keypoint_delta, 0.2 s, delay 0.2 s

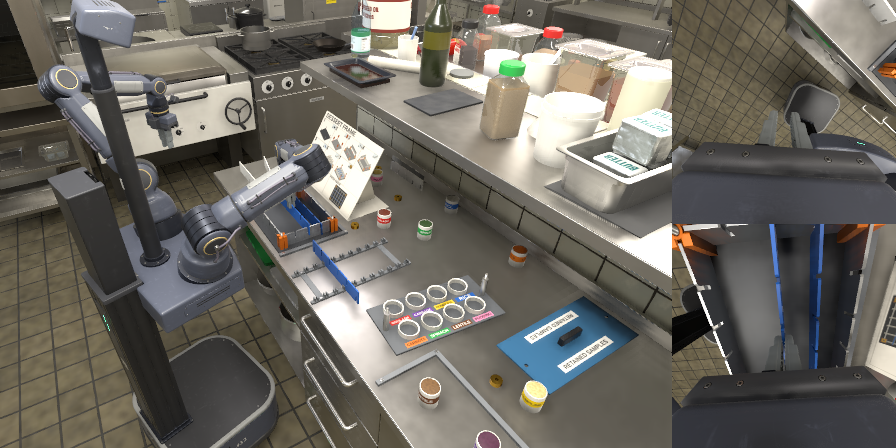R -171 933 1409, 0 100 0, 87 0 50, 3. L -635 758 1558, 0 100 0, 88 -1 -47, 18. Base. Camera 1009, 0 59 81, 100 0 0

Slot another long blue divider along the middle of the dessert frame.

R500511499505499503497499499 L500500500 B500500500
